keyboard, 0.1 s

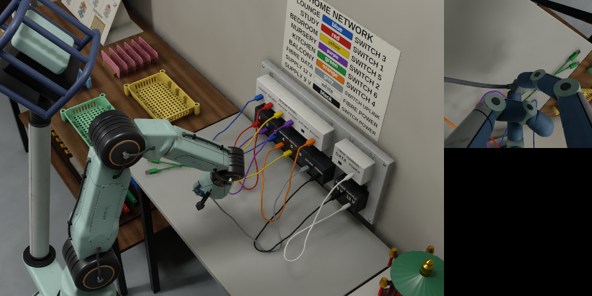R -35 1335 1180, -25 88 40, -46 -47 76, 20, tips 0 28 102, 12 1 143, -13 2 144. Base. Camera 1465, 0 70 72, 100 -1 0

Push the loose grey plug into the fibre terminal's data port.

> d14 r14 s10 e6 x2
